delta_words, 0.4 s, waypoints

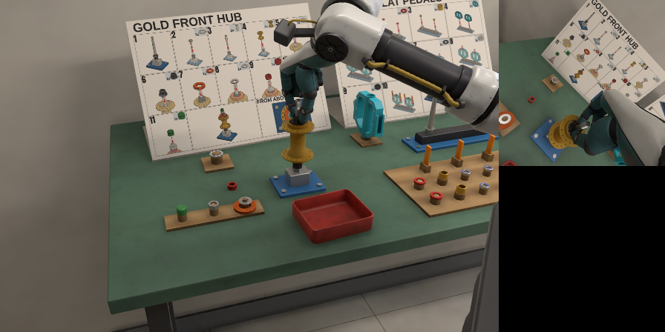R 74 315 732, 0 100 0, -49 0 87, 4, tips 16 33 124, 16 60 125, 6 44 66, -10 41 58, -21 41 53. Base. Camera 458, -2 50 87, 100 4 0

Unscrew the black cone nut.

R right 0 ccw 45 close 4t502516495i503486495m500500499r500501499l500500499 B500500500
